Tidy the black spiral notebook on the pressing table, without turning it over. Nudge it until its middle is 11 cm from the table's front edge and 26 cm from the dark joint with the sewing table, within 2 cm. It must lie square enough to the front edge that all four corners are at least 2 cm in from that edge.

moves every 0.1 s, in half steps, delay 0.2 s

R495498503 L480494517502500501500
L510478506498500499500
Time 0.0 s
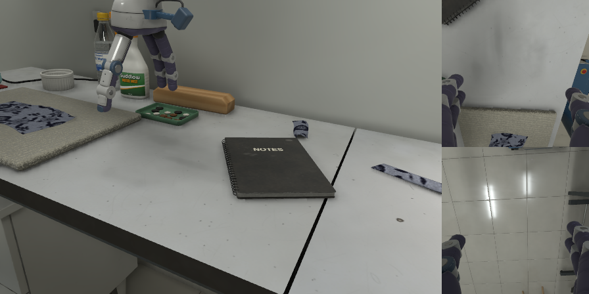C524 R448522198500600500545500589126t500425646i512574647m488574647e379426233 L469536380492600505455501411126t500575645i512426647m488426647e412461433

L528494498
L563496494495494493500
L588498504491486479500
L599502519488480471500
L600504525489478470500
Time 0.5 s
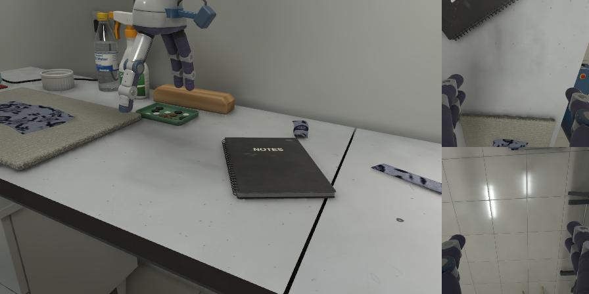C524 R448522198500600500545500589126t500425646i512574647m488574647e379426233 L481534377496600503457501410126t500575645i512426647m488426647e419437419

L601504523492478469500
L605502519493478468500
L605504519495478469500
L605506519496478468500
L604506520497478466500
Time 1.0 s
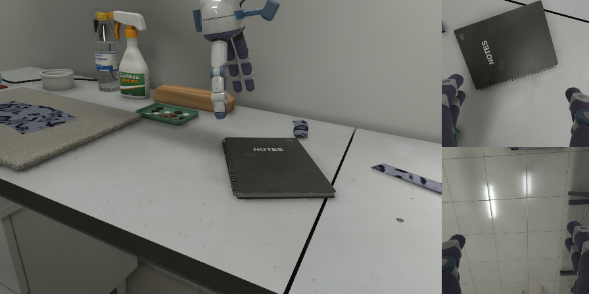C524 R449522198500600500545500589126t500425646i512574647m488574647e379426233 L511535380522597496475502403126t500575645i512426647m488426647e427434408

L602506519499476467500
L596506516500478469500
L589508513501480472500
L572506511501484474500
L549504510501488480500
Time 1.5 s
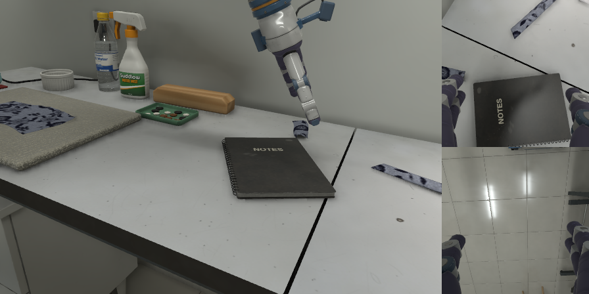C524 R449522198500600500545500589126t500425646i512574647m488574647e379426233 L540536383547588501494504400126t500575645i512426647m488426647e439440392

L523502509502492488500
L502498507
L490496505
L486496507501498498500
L486496507
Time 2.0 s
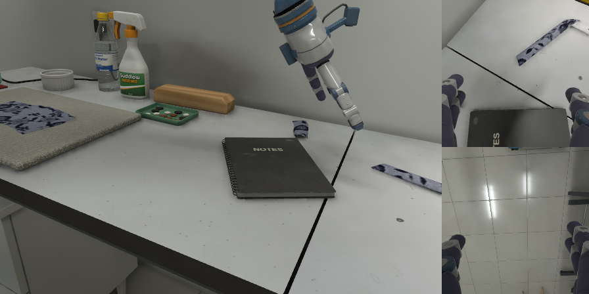C524 R449521198500600500545500589126t500425646i512574647m488574647e379426233 L552538384556583504502504400126t500575645i512426647m488426647e444448383

hold
hold
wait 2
L485494505
hold
L485492505
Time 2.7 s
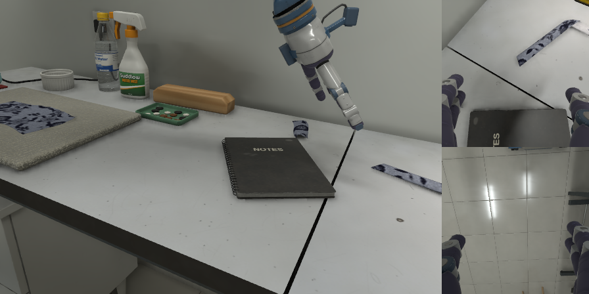C524 R449522198500600500545500589126t500425646i512574647m488574647e379426233 L551538384557582504502504400126t500575645i512426647m488426647e444448383

L485494505
hold
L488496505
R495508503e523558488 L488504505e516544469
R495524503e523574488 L486520504e516560469
R496540502e524590487 L486538504e516576469
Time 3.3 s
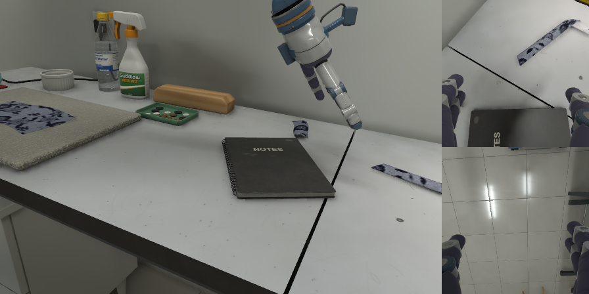C524 R449522198500600500545500589126t500425646i512574647m488574647e379426233 L551538384557582504502504400126t500575645i512426647m488426647e444448384

R496550502e524598487 L489548504e517584467
R496550502e524596487 L489546504e517584467
R496544502e523592488 L489540504e515578470
R496534502e522586490 L486530504e513572472
R493528502e519584490 L486524504e512568474
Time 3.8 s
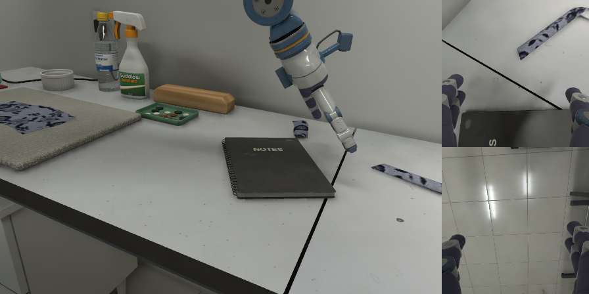C524 R449532198500600500545500589126t500425646i512574647m488574647e380436233 L551548384556582505502504400126t500575645i512426647m488426647e444458383

Re519572490 L488510505e511554475
L488500505
hold
hold
hold
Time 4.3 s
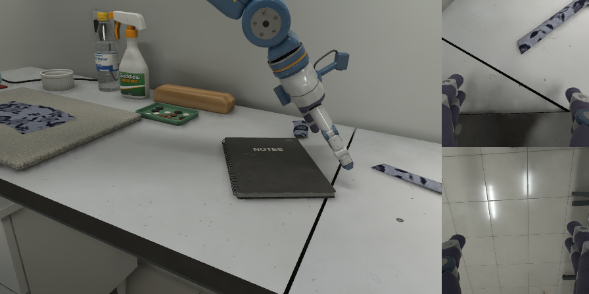C524 R449538198500600500545500589126t500425646i512574647m488574647e379443233 L551554384557582505502504400126t500575645i512426647m488426647e444465383

L492510506500494500500
L498522509500490500500
L494532508503484500500
L485530505503482500500
L471520504502486501500
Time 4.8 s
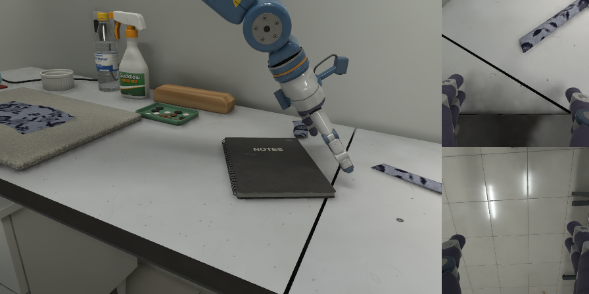C524 R448538198500600500545500589126t500425646i512574647m488574647e379443233 L552557385556583506505504400126t500575645i512426647m488426647e445467382

L458504506
R495498503 L445496509499500504500
L434494512499502507500
L422494515498500512500
L412496517498496514500
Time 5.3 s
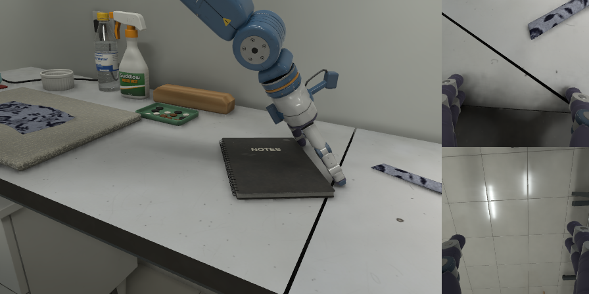C524 R448538198500600500545500589126t500425646i512574647m488574647e379443233 L547562386554583510513504401126t500575645i512426647m488426647e445466382

L408496519498488514500
L407496520498482514500
L407496520498474514500
L409496520498468514500
L411496518497464513500
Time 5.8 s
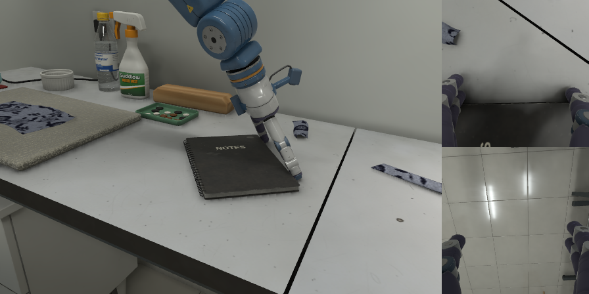C524 R449538198500600500545500589126t500425646i512574647m488574647e379443233 L529562389545589511518503402126t500575645i512426647m488426647e438457396

L413496515495462515500
L415498514494460513500
L417498511495460512500
L420496508494462510500
L422496505494462510500
